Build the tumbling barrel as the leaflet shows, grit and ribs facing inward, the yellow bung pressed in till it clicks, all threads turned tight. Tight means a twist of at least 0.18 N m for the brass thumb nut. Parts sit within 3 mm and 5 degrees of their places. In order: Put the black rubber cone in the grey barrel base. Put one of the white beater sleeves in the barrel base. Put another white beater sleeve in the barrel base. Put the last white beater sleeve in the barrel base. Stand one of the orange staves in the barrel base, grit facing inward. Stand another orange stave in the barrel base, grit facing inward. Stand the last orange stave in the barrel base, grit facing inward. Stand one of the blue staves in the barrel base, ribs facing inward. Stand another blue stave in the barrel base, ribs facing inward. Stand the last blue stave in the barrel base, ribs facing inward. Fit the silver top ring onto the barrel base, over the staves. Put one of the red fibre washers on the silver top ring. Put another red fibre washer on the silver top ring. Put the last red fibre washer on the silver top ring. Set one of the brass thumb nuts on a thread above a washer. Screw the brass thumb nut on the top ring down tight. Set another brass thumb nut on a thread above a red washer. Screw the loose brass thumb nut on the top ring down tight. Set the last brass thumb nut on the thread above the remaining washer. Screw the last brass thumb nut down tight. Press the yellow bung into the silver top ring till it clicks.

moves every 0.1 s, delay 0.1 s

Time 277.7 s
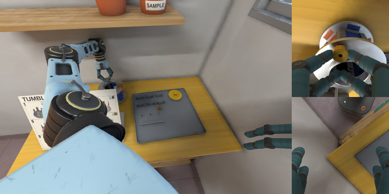C550 R582578267500600500415500553112t519434631i519566631m481566631r481434631e597513192 L433631395505597475598499517018t519517630i519483631m481495627r481505627e428559334 E549550

hold
hold
hold
L499499498500501500500
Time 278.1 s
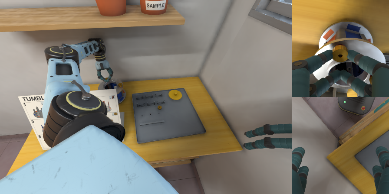C550 R582578267500600500415500553112t519434631i519566631m481566631r481434631e597513192 L433631395507597475596500527018t519517630i519483631m481495627r481505627e428559334 E549550

L499499498500507500500
L498499497500514500500
L498499497500519500500
L497499498499522500500
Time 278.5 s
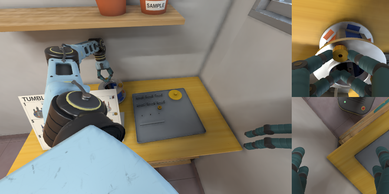C550 R582578267500600500415500553112t519434631i519566631m481566631r481434631e597513192 L433631395505597476598500520018t519517630i519483631m481495627r481505627e428559334 E549550

L500499499500496500500
hold
Lt499473487i501541473
Li501541473
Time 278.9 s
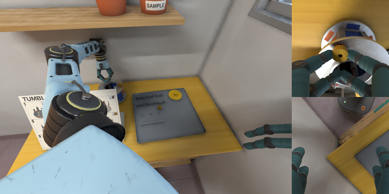C550 R582578267500600500415500553112t519434631i519566631m481566631r481434631e597513192 L433631395505597476598500519018t519517630i519483631m481495627r481505627e428559334 E549550

Li501541473
L500499498500502500500i501541473
L499499498500507500500i501541472
L499499498500513500500
